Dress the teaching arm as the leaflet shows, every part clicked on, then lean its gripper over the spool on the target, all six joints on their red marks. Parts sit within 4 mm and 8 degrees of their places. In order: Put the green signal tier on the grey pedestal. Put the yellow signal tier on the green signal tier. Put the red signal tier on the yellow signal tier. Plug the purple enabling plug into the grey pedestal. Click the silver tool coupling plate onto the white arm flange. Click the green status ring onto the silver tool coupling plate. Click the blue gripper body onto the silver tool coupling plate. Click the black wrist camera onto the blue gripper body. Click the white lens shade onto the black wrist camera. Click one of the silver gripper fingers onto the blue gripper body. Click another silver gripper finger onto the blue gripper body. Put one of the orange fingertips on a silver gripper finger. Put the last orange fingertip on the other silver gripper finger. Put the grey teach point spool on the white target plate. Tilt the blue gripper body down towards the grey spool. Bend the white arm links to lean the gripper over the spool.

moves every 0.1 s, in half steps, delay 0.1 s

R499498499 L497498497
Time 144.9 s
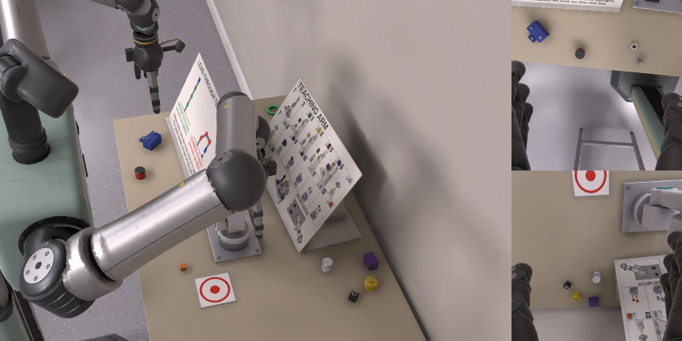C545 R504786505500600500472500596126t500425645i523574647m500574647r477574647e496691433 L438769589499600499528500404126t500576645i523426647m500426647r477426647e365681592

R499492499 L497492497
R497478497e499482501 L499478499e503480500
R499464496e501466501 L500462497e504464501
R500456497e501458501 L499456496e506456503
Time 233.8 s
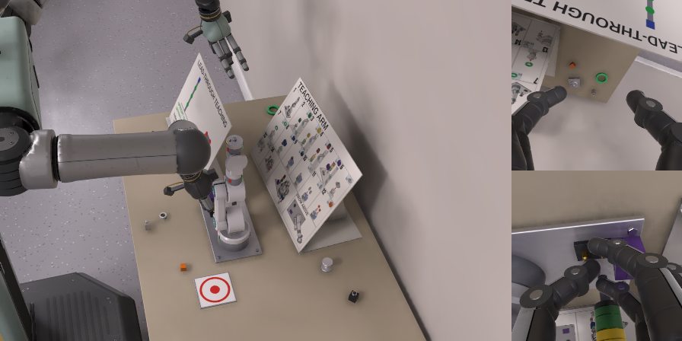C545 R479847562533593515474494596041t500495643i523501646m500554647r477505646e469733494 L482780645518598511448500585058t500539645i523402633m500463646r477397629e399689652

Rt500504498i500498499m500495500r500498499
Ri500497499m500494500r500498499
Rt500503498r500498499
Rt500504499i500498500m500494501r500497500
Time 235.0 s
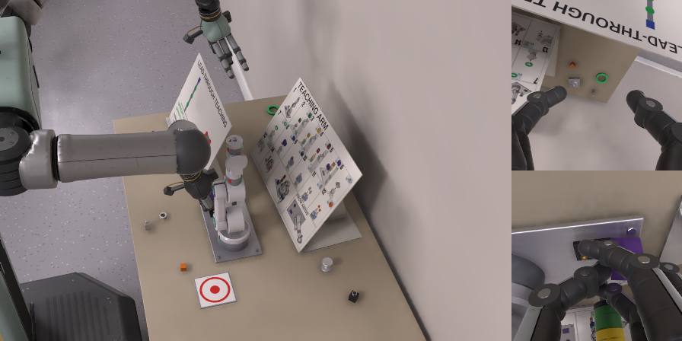C545 R479847562533593515474493596027t500506639i523493643m500550647r477496643e470732494 L482780644518598511448500585058t500539645i523402633m500463646r477397629e399689652

Rt500505497i500498499m500488500
Rt500506497m500487500r500498499
Rt500506496i500498499m500486500r500498499
Rt500506496m500485500r500498499
R499504496t500507496m500484500r500498499
R499512496i500499499r500498499
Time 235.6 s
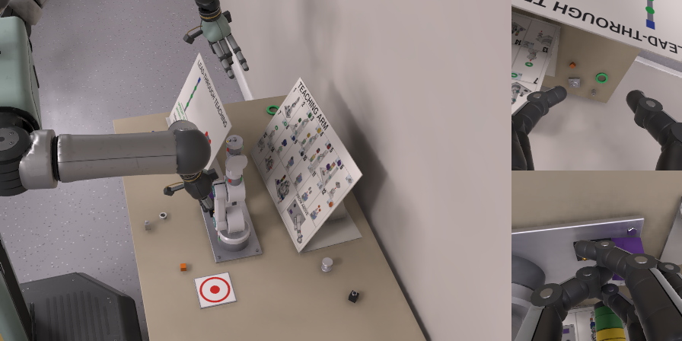C545 R479847562533593515474493596026t500507638i523490642m500551646r477493642e470733494 L482780644518598511448500585058t500539645i523402633m500463646r477397629e399689652

R499518496t500507495i500498499m500482499
R500524494t500506496m500480499r500498499
R500522494m500478499
Rt500504498i500499499r500498499
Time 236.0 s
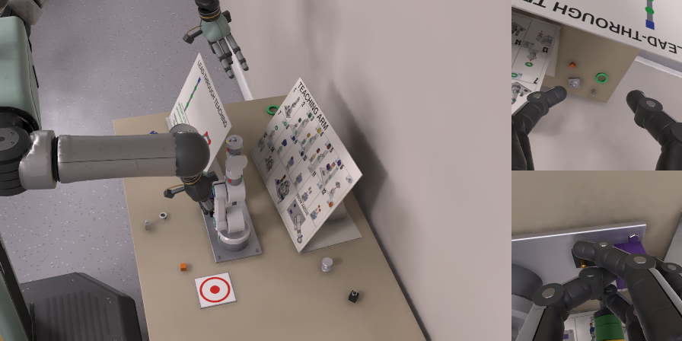C545 R479851562533593516474493596024t500511636i523488641m500553646r477491641e469735494 L482780644518598511448500585058t500539645i523402633m500463646r477397629e399689652

Ri500499499m500476499
Rt500505497
Ri500499499r500499499
R498510493t500506497i500498499m500475499r500498499
R498514493t500506496
hold
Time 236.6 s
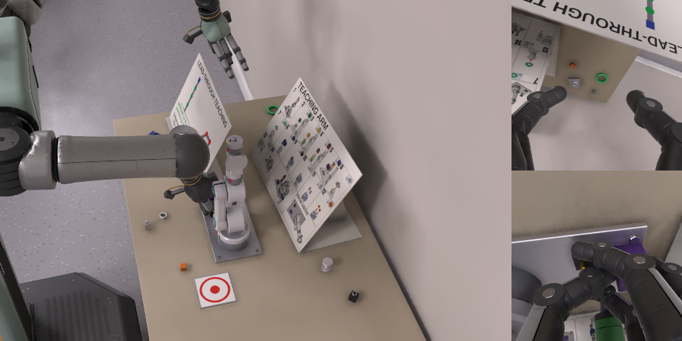C545 R479851562533593516474492596023t500511636i523487639m500553646r477489640e469735494 L482780644518598511448500585058t500539645i523402633m500463646r477397629e399689652

Rt500506496m500473499r500499499
Ri500499499r500499499
Rt500507496m500472499r500498499
R497512495i500498499
R497510495m500471498
R497506495t500508495
R497500495i500499499m500470498r500499499
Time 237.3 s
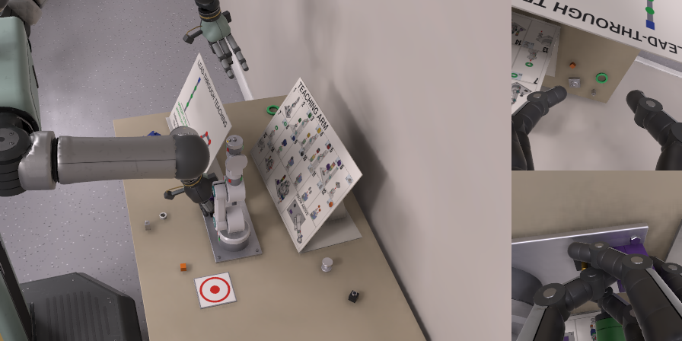C545 R479851562533593517474492596023t500512635i523484638m500553646r477486638e469735493 L482780644518598511448500585058t500539645i523402633m500463646r477397629e399689652

R499496496t500509494i500499499r500498499
R499494496t500510493m500469498
hold
Rt500511492
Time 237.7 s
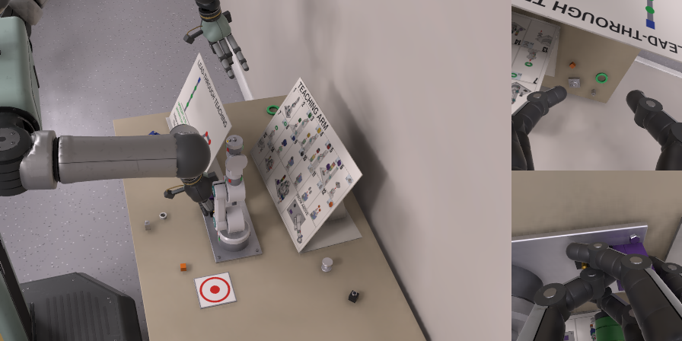C545 R479850562532593516474493596023t500512636i523483637m500553646r477485637e469735494 L482780645518598511448500585058t500539645i523402633m500463646r477397629e399689652

hold
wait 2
R499496496
Rm500469497
R499496496
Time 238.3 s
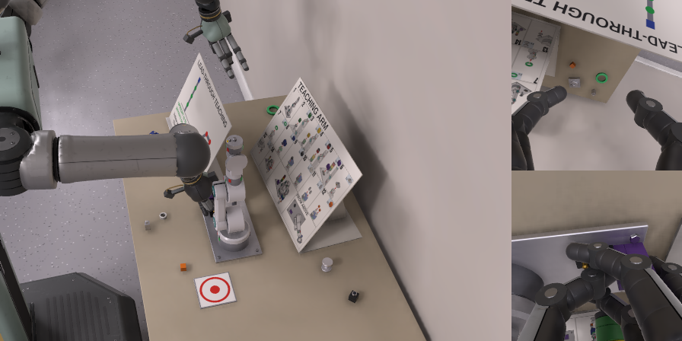C545 R479850562533593515474493596023t500512636i523483637m500553646r477484637e469735494 L482780644518598511448500585058t500539645i523402633m500463646r477397629e399689652

hold
hold
R499492496t500510493
R499486496
R497482495
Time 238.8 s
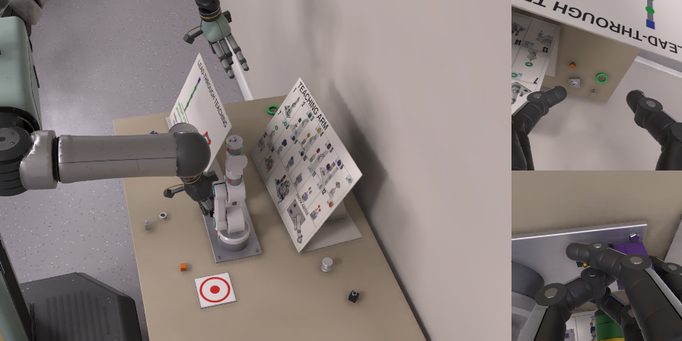C545 R478849562533593515474494596024t500512637i523483637m500553646r477484637e469734494 L482780644518598511448500585058t500539645i523402633m500463646r477397629e399689652

R495480496e501484502
R492476498t500511492
R490474497
R489472497
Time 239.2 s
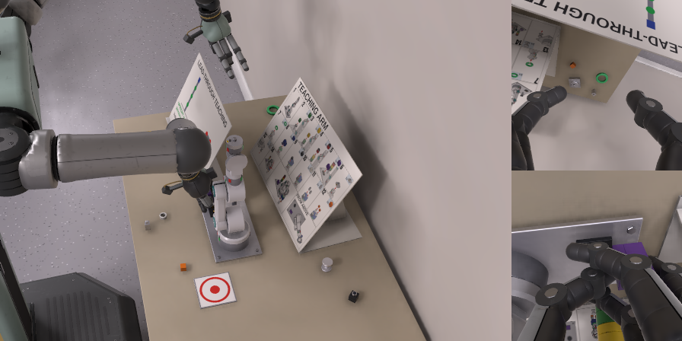C545 R478845561533593515474494596023t500512637i523483637m500553646r477484637e470731494 L482780644518598511448500585058t500539645i523402633m500463646r477397629e399689652

R487474496
R492482498
hold
Rt500510492
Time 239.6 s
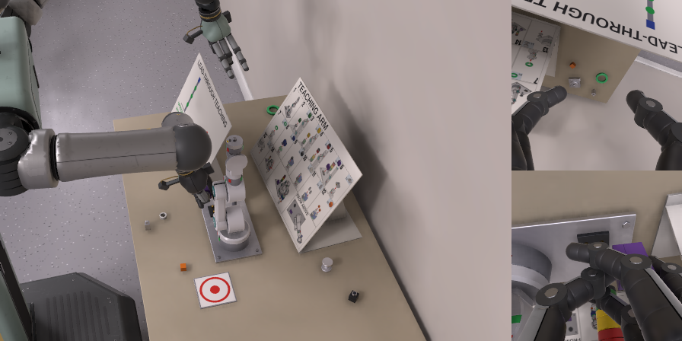C545 R476841561533593515474494596023t500512637i523483637m500553646r477484637e470728493 L482780644518598511448500585058t500539645i523402633m500463646r477397629e399689652

hold
R494500500500502500500
R474500511500510500500
R449502524500520500500t500510493
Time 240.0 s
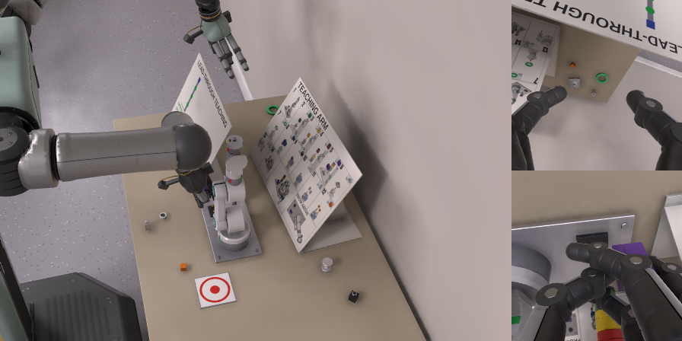C545 R475841561533593514476494597023t500512637i523483637m500553646r477484637e470729493 L482780644518598511448500585058t500539645i523402633m500463646r477397629e399689652

R423504535500532500500e474526580
R402504540500544500500
R397498544500550500500e445524615
R398498542498552499500e433512618
